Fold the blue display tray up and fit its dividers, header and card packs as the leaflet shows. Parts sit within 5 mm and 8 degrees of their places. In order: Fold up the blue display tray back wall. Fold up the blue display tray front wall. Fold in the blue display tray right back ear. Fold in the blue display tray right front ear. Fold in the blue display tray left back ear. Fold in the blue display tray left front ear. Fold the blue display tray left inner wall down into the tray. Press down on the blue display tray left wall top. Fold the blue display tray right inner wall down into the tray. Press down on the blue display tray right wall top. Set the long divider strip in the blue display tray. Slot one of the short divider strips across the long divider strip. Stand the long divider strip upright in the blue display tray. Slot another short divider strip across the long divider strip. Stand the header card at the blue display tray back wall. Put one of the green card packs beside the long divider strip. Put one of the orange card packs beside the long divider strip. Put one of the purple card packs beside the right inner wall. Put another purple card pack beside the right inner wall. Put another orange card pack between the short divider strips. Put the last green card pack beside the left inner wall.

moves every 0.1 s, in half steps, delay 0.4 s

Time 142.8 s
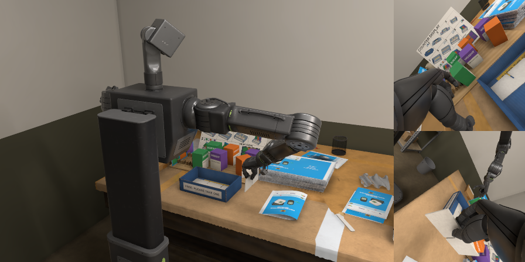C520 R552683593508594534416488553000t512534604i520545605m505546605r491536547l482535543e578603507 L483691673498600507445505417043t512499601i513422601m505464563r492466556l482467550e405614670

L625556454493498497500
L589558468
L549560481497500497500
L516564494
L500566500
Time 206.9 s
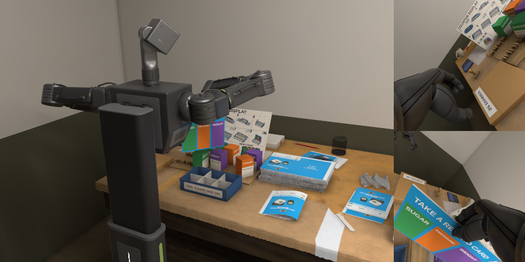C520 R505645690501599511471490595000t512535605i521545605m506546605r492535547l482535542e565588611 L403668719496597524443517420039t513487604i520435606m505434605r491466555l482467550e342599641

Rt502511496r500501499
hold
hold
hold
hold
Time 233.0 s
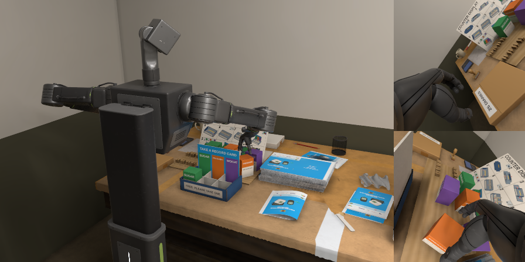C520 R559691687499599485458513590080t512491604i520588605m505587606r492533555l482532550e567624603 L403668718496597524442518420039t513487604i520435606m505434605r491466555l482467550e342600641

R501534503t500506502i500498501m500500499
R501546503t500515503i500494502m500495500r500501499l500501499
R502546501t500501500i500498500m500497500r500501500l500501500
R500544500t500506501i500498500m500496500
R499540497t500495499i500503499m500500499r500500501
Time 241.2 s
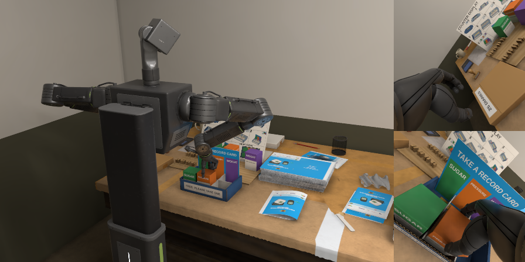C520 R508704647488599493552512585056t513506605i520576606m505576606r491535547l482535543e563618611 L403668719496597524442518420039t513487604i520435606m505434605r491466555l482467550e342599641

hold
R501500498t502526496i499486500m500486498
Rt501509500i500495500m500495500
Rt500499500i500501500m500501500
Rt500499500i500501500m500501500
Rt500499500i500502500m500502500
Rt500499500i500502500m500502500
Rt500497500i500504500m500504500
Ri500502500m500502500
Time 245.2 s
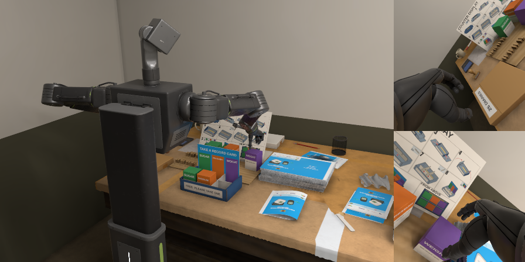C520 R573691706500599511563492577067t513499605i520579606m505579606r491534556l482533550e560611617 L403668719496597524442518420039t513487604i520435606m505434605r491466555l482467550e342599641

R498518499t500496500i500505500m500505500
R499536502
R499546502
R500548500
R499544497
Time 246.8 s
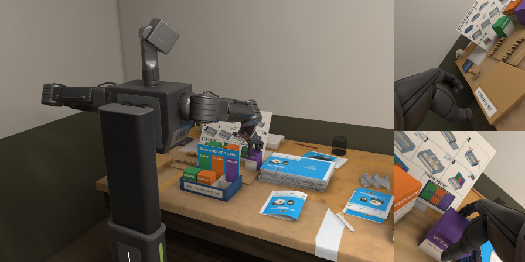C520 R573703706500599511563491577076t513495605i520584606m506583606r491534556l482533550e554621619 L403668719496597524442518420039t513487604i520435606m505434605r491466555l482467550e342599641

Rt500504500i500496500m500496500
hold
Rt500504500i500496500m500496500
Rt500504500i500497500m500496500
Rt500504500i500496500m500496500
Rt500504500m500495500
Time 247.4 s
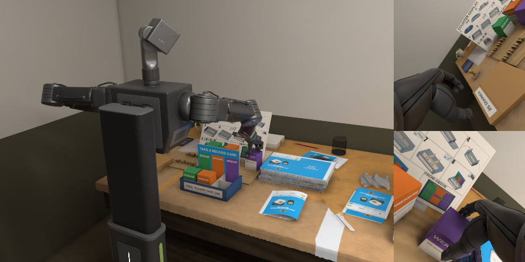C520 R573703706500599511564491576069t513498605i520580606m505581606r491534556l482533550e554621619 L403668719496597524442518420039t513487604i520435606m505434605r491466555l482467550e342599641

Rt500504500i500501500m500501500
Rt500504500m500501500
Rt500504500
Rt500505500i500498500m500497499
Rt501517499i499491500m500490499r500500498l501500499
Rt502530495i499484500m499484498l501500498
Rt502533494i499484500m499483498r500500497
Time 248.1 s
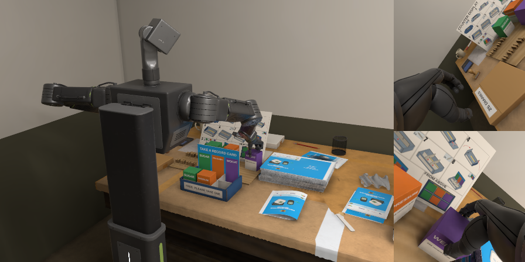C520 R573703706500599511564491576061t513505605i520579606m506578606r491534556l482533550e554621619 L403668719496597524442518420039t513487604i520435606m505434605r491466555l482467550e342599641

Rt502534492i499482499m499482497l501500498
R502484496m500482497r500500498l500500498
R502462496r500500498
R502432496r500500498l500500498e529446493
R502408496e535432489
R488392488500496500500r500500498l500501498e541416478
R467386475499492502500e545408471
R443386461497488501500
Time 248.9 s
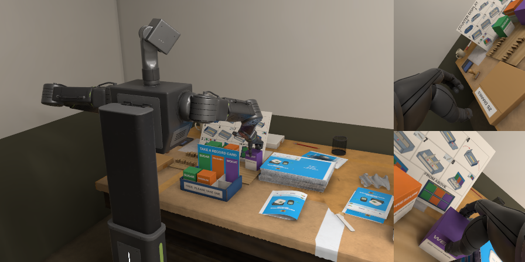C520 R573700706500599511564491576056t512507605i520576606m505576605r492534551l482533546e556617619 L403668719496597524442518420039t513487604i520435606m505434605r491466555l482467550e342599641

R426390450497486503500r500501498l500501499
R417396444495486502500
R412400440495486502500
R409406437495486502500e520430463
R406410435495484502500e515432465
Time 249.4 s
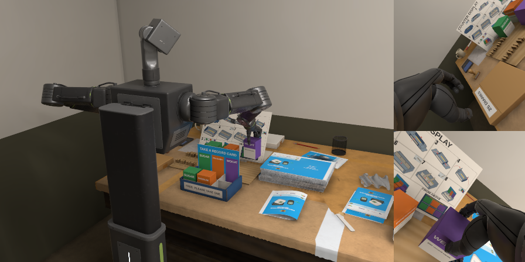C520 R568680703500599511561491579056t512507605i520576606m505576605r492533549l482534544e565600613 L403668719496597524442518420039t513487604i520435606m505434605r491466555l482467550e342599641

R405414431495484502500e509434467
R404418428494484504500e506440470
R402426423494484504500e503444473
R399434419494484504500e498450478
R396448418495482502500e495458485
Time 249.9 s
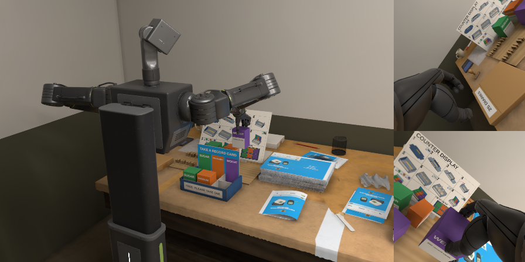C520 R550661692498600508553494584056t512507605i520576606m505576605r492534548l482535543e569586605 L403668719496597524442518420039t513487604i520435606m505434605r491466555l482467550e342599641

R392462416495480502500e492466492
R391484418494478504500e490478504
R389510424492476503500e484494524
R391540433492476503500e478514543
R396566448492474503500e474534558
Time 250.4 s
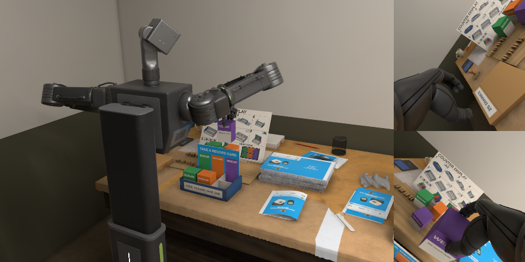C520 R531648677496600505544497590056t512507605i520576606m505576605r492534548l482535543e570577600 L403668718496597524442518420039t513487604i520435606m505434605r491466555l482467550e342599641

R408590462491474505500e468556567
R426608474493476506500e472574562
R447598482494480504500
R470566488
hold
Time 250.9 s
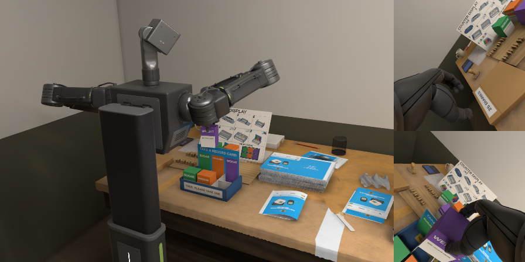C520 R509654664494600500529501596056t512507605i520576606m505576605r492534548l482535543e565580608 L403668718496597524442518420039t513487604i520435606m505434605r491466555l482467550e342599641

hold
hold
Rt504534492r500501499
B500500499
B500500491
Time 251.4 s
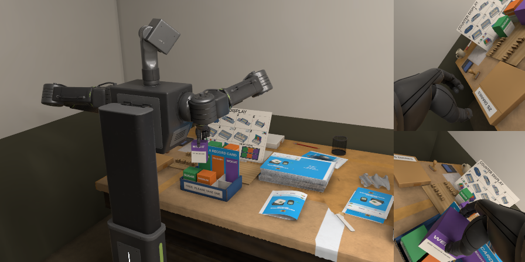C520 R501669661493600496519505598056t512507605i520576606m506576605r492534548l482535543e562589614 L403668719496597524442518420039t513487604i520435606m505434605r491466555l482467550e342599641

B500500475
B500501458
B500501444
B500501434
B499501430
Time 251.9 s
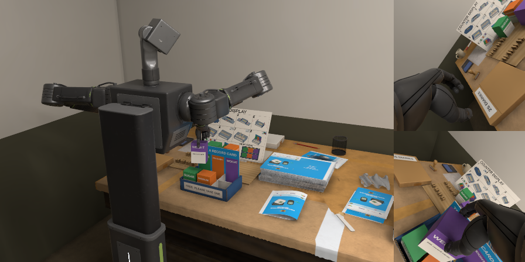C520 R502669661492600496520505598056t514507605i520576606m505576605r492535547l482535543e564589611 L405668719497597524441518421039t513487604i520435606m505434605r491466555l482467550e344599644

B499501432
B500500439
Rt501534492i499483499r500501500 B500500451
B500501468
B500501486
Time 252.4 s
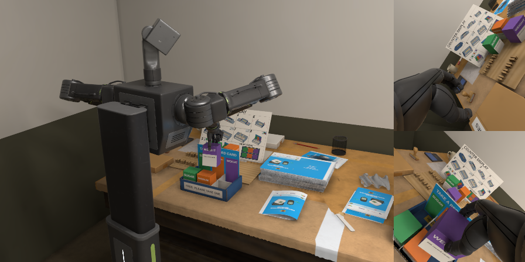C520 R519669648492600498541505591056t514507605i520576606m505576605r492535547l482535543e568589585 L437668726502597524426517436039t513487604i520435606m505434605r491466555l482467550e362599667

hold
hold
hold
hold
hold
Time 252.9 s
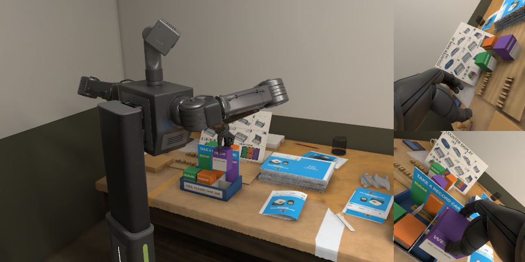C520 R527669639491600499552505585056t512507605i520576605m505576605r492536547l482535543e568589573 L456668727505597524418517445039t513487604i520435606m505434605r491466555l482467550e371599676

hold
hold
hold
R495520496500502500500
R494540493497504501500
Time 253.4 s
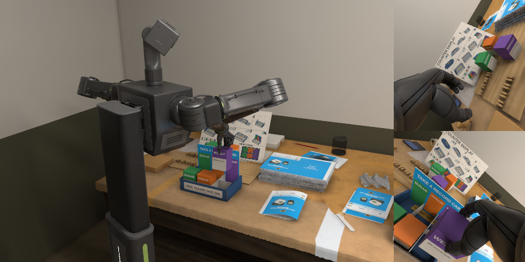C520 R527669639491600499552505585056t512507605i520576605m505576605r492536547l482535543e569589574 L456668727505597524418518445039t513487604i520435606m505434605r491466555l482467550e371599676

R496540494
R498524495
hold
hold
hold
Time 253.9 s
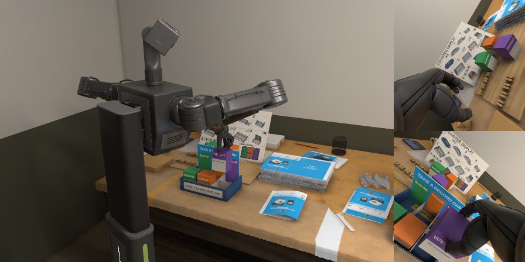C520 R526673639491600498553506585056t512507605i520576605m505576605r492536547l482535543e568593575 L456668727505597524418518445039t513487604i520435606m505434605r491466555l482467550e371599676

hold
R501524498
R503552499e497538512
R502572496501500498500e494552515
R502572496e495552511
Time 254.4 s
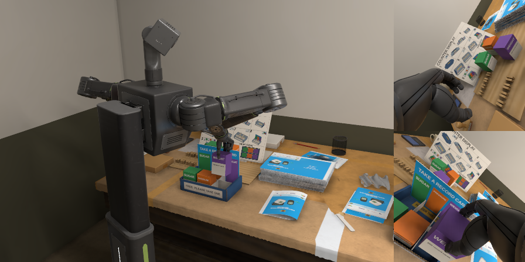C520 R526675639491600498553507584056t512507605i520576605m505576605r492536547l482535543e568594575 L456668727505597524418518445039t513487604i520435606m505434605r491466555l482467550e371599676

R500558496e494546508
R500542496e496534505
R500530496e496524505
R500526496e497520503
R498522495505500498500e499524497
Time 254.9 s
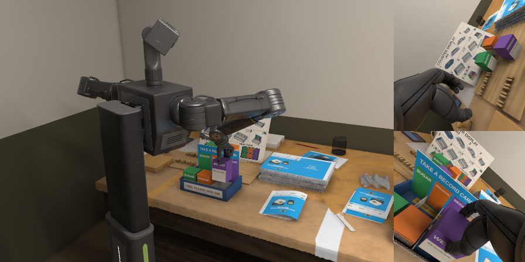C520 R527686639492600498553506584056t512507605i520576605m505576605r492536547l482535543e568603577 L456668727505597524418518445039t513487604i520435606m505434605r491466555l482467550e371599676

R495518491511500494500e497530497
R495510491e500520496
hold
hold
R500498496
